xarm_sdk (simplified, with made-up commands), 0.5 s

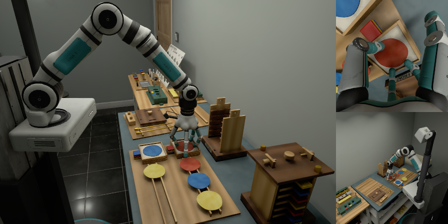R 585 129 48, -2 -1 -100, 96 28 -2, 64, tips 0 -40 146, 96 -31 142, 23 32 146, -24 33 146, -97 -32 141. Base. Camera 543 -783 647, -4 90 -44, 100 4 -1
arm.set_servo_cartesian([585.0, 129.1, 48.2, -178.6, 0.1, 106.5])
arm.set_gripper_position(346)
arm.move_thumb(0.0, -40.0, 145.9)
arm.move_index(95.7, -31.2, 141.6)
arm.move_middle(23.5, 31.8, 146.2)
arm.move_ring(-23.9, 33.4, 146.3)
arm.move_little(-97.2, -31.6, 141.2)
base.move(0.0, 0.0, 0.0)

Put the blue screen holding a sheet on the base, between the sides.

arm.set_gripper_position(421)
arm.move_thumb(0.0, -47.6, 146.9)
arm.move_index(113.0, -37.0, 129.3)
arm.move_middle(27.5, 37.8, 146.2)
arm.move_ring(-27.9, 38.4, 146.3)
arm.move_little(-113.5, -37.0, 128.0)
base.move(0.0, 0.2, 0.0)
